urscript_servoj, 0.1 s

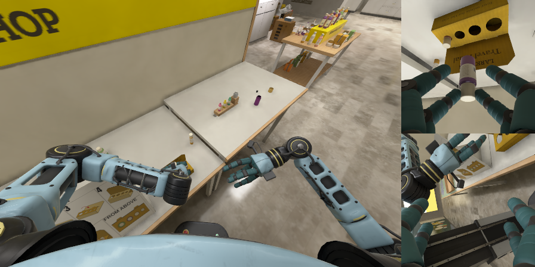R joints 0 44 -15 120 -73 86 -75, 294 -94 1086, -33 85 -41, 15 -38 -91, 99, tips 19 -58 131, 19 58 131, -19 58 131, -19 -58 131. L joints 55 36 -101 133 16 -108 30, 349 128 990, 55 25 -80, -40 92 0, 43, tips 18 30 131, 19 -30 131, -19 -16 130, -19 16 130. Torso joints 850. Base. Camera 127 4 1542, 61 4 -79, 7 -100 0
servoj([-0.0026, 0.7627, -0.2609, 2.0940, -1.2676, 1.5022, -1.3164]) # right
rq_move(28) # right
set_thumb([0.019, -0.058, 0.131]) # right
set_index([0.019, 0.058, 0.131]) # right
set_middle([-0.019, 0.058, 0.131]) # right
set_ring([-0.019, -0.058, 0.131]) # right
servoj([0.9573, 0.6318, -1.7655, 2.3260, 0.2757, -1.8918, 0.5223]) # left
rq_move(156) # left
set_thumb([0.018, 0.030, 0.131]) # left
set_index([0.019, -0.030, 0.131]) # left
set_middle([-0.019, -0.016, 0.130]) # left
set_ring([-0.019, 0.016, 0.130]) # left
set_torso([0.850])
set_base([0.000, 0.000, 0.0000])

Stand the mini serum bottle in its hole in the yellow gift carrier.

servoj([-0.0028, 0.7622, -0.2611, 2.0926, -1.2675, 1.5023, -1.3176]) # right
rq_move(27) # right
set_thumb([0.019, -0.057, 0.131]) # right
servoj([0.8975, 0.6353, -1.8604, 2.2311, 0.1532, -1.8048, 0.5659]) # left
rq_move(157) # left
set_middle([-0.019, -0.003, 0.125]) # left
set_ring([-0.019, 0.003, 0.125]) # left
set_base([0.000, 0.000, -0.0003])
